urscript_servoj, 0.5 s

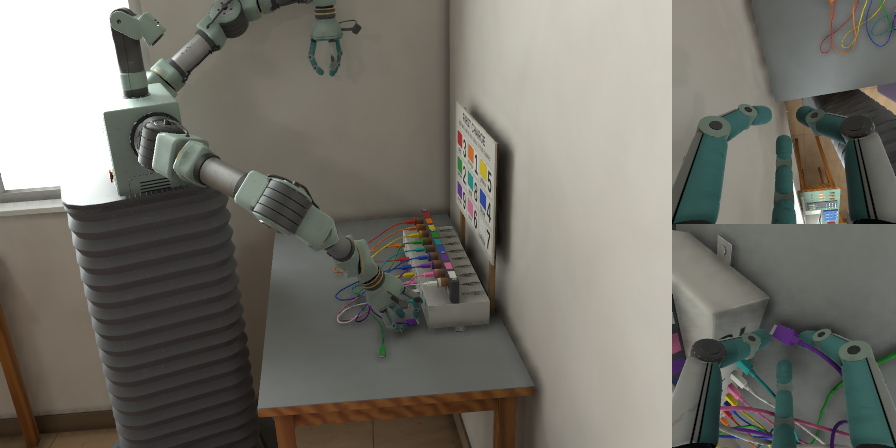R joints 72 64 -117 91 41 -26 -79, 527 -431 24, 55 6 -83, -78 40 -48, 32, tips 0 -24 147, 19 13 146, -21 12 147. L joints 129 10 -132 43 -84 123 -111, 599 176 528, 0 0 -100, 0 -100 0, 30, tips 0 23 147, 20 -11 147, -20 -11 147. Torso joints 442. Camera -118 -1737 902, 32 86 -39, 93 -37 -7
servoj([1.2583, 1.1121, -2.0503, 1.5967, 0.7102, -0.4579, -1.3731]) # right
rq_move(197) # right
set_thumb([0.000, -0.024, 0.147]) # right
set_index([0.019, 0.013, 0.146]) # right
set_middle([-0.021, 0.012, 0.147]) # right
servoj([2.2524, 0.1809, -2.3009, 0.7508, -1.4670, 2.1421, -1.9295]) # left
rq_move(202) # left
set_thumb([0.000, 0.023, 0.147]) # left
set_index([0.020, -0.011, 0.147]) # left
set_middle([-0.020, -0.011, 0.147]) # left
set_torso([0.442])

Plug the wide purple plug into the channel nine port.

servoj([1.0923, 1.2409, -1.9045, 1.6447, 0.2806, -0.3407, -1.4427]) # right
rq_move(184) # right
set_thumb([0.000, -0.026, 0.147]) # right
set_index([0.028, 0.017, 0.148]) # right
set_middle([-0.022, 0.012, 0.147]) # right
rq_move(200) # left
set_index([0.020, -0.012, 0.147]) # left
set_middle([-0.020, -0.012, 0.147]) # left
